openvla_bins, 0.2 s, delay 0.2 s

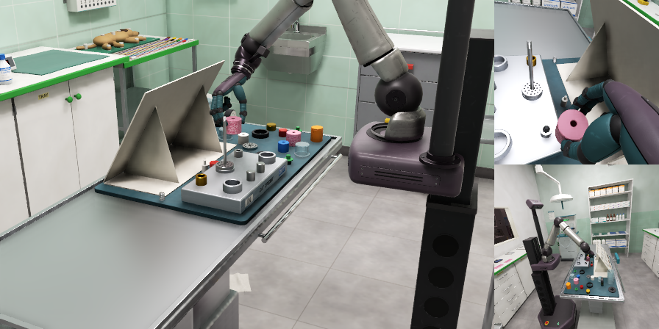R -41 -122 1618, 16 99 4, -90 16 -41, 38, tips 15 19 124, 24 73 126, 7 72 125, -10 41 58, -21 40 52. Base. Camera 635, 0 -93 -37

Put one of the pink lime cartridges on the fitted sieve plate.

122 117 96 128 128 128 62 128 128 128 128 128 128 128 128 128 127 129 128 127 129 127 128 128 128
